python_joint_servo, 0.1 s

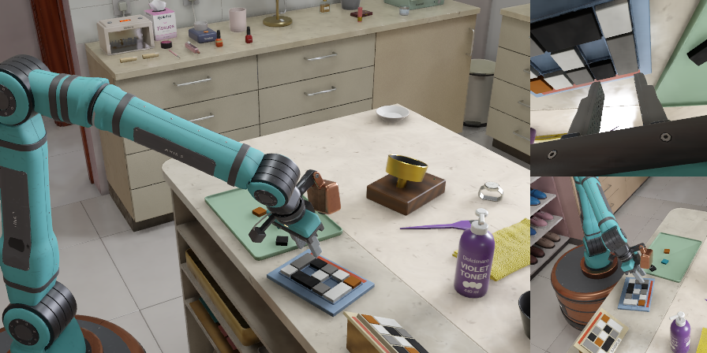R joints 59 3 107 26 58 -71, 476 -518 60, 44 0 -90, -1 100 0, 35. Camera -371 -1311 849, 60 65 -47, 73 -69 -3
arm.servo_j([1.022, 0.050, 1.876, 0.457, 1.016, -1.234])
arm.gripper.move(0.035)

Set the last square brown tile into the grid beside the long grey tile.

arm.servo_j([0.926, -0.024, 1.940, 0.430, 0.981, -1.114])
